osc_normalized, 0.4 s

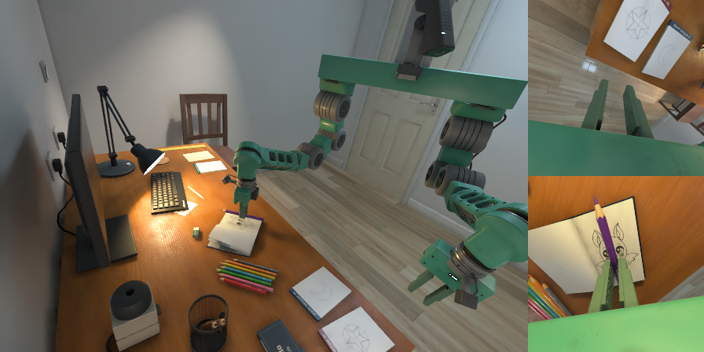R 446 -362 34, 0 0 -100, -96 -27 0, 10. L 559 174 133, -7 -26 -96, -25 -93 27, 26. Base. Camera 1071 -3 597, -80 -38 -47, -48 87 11

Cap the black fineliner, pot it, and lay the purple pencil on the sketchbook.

[0.001, -0.002, -0.082, 0.000, 0.000, 0.000, 0.99, 0.000, 0.000, 0.000, 0.000, 0.000, 0.000, 0.50, 0.000, 0.000, 0.000]
